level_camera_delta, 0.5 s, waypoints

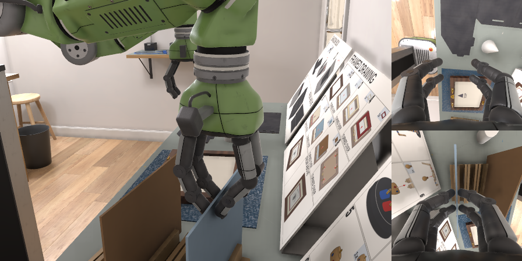R 19 227 400, -4 100 1, -91 -4 40, 3, tips 19 -10 146, 18 10 147, -18 11 147, -18 -10 147. L -30 237 1015, 0 100 0, 98 0 -18, 54, tips 18 35 146, 18 -35 147, -18 -35 146, -18 35 146. Base. Camera 383, -1 33 94, 100 4 0

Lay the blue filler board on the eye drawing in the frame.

R501478501500499499497t500525487i500464477m500464478r500536478 L499500501500500500499t501500500i500500500m500500500r500500500 B500500500
